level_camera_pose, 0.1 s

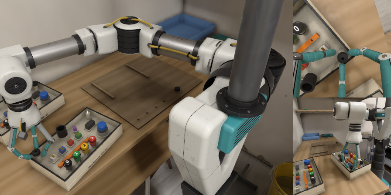R -346 638 496, -8 100 2, -98 -8 20, 32, tips 0 -22 199, 19 12 200, -19 11 199. Base. Camera 711, 0 64 77, 100 0 0
R414659374492600502402492520032t500500500i500500500m500500500 B500500500

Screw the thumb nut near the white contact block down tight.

R414659374493600502402493520032m500501500
